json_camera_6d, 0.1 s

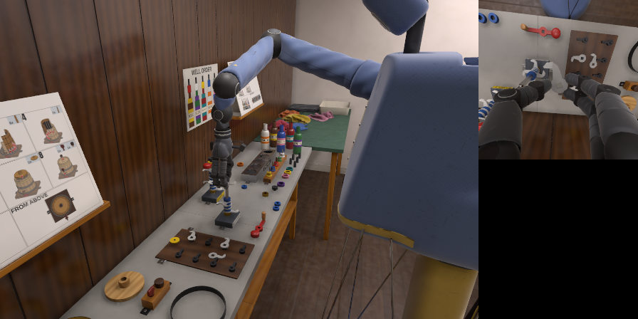R -57 83 1170, 1 93 36, -32 34 -88, 22, tips 0 -23 176, 15 22 178, -15 20 178. Base. Camera 736, -1 -93 -36
{"arm": {"position": [-0.057, 0.083, 1.170], "rotation": [0.947, 0.104, -0.304, -0.321, 0.344, -0.882], "gripper": 0.022, "thumb": [0.000, -0.023, 0.176], "index": [0.015, 0.022, 0.178], "middle": [-0.015, 0.020, 0.178]}, "base": [0.000, 0.000, 0.000]}

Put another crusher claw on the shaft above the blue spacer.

{"arm": {"position": [-0.063, 0.054, 1.224], "rotation": [0.846, 0.181, -0.502, -0.533, 0.317, -0.784], "gripper": 0.007, "thumb": [0.000, -0.016, 0.173], "index": [0.015, 0.014, 0.175], "middle": [-0.015, 0.014, 0.176]}, "base": [0.000, 0.000, 0.000]}
